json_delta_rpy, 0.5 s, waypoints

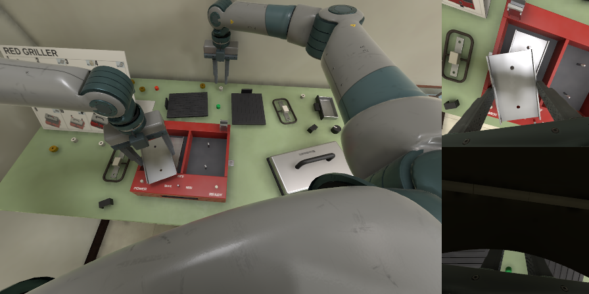R 729 -228 55, 0 0 -100, -40 -91 0, 33. L 407 96 107, 0 0 -100, 6 -100 0, 89. Base. Camera 119 -22 588, 46 -16 -87, -32 -95 0

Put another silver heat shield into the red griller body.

{"right": {"position": {"x": -0.1, "y": -0.5, "z": -0.2}}, "left": {"position": {"x": -11.4, "y": -145.7, "z": -11.4}, "rotation": {"roll": -0.3, "pitch": -0.1, "yaw": -23.9}, "grip": 0.63}, "base": {"forward": 0.1, "left": 0.1, "turn_left": 0.0}}
